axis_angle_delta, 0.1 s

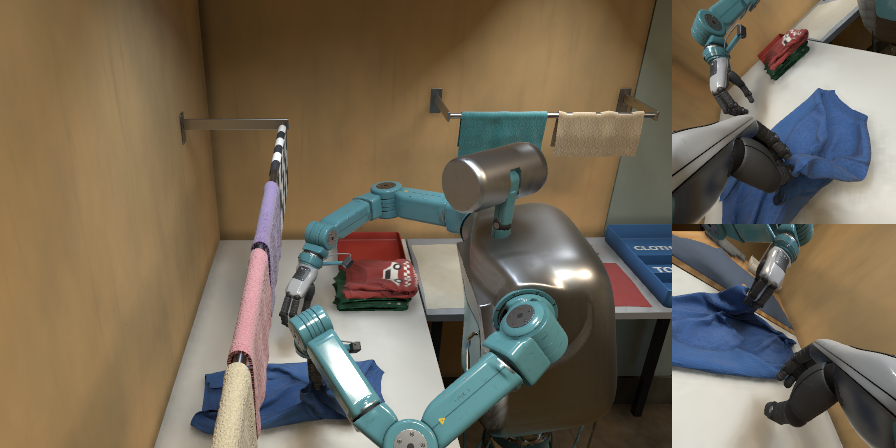R 561 -105 94, 9 15 -98, 50 85 17, 33, tips 15 22 124, 21 71 126, 4 71 125. L 502 120 92, -2 12 -99, -11 99 12, 0, tips 14 -41 123, 21 -55 124, 4 -54 124. Base. Camera 453 1142 986, 1 -89 -45, -100 -1 0

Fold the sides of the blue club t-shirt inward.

right position: 0.0 0.0 0.0; gripper: 3.4; thumb: 0.0 0.0 0.0; index: 0.0 0.0 0.0; middle: 0.0 0.0 0.0
left position: 0.2 -1.5 -0.2; rotation: 0.46 0.01 0.89 4.3; thumb: 0.3 -1.5 -0.6; index: -0.1 1.0 -0.4; middle: 0.0 0.4 -0.1
base: 0.0 0.0 0.0
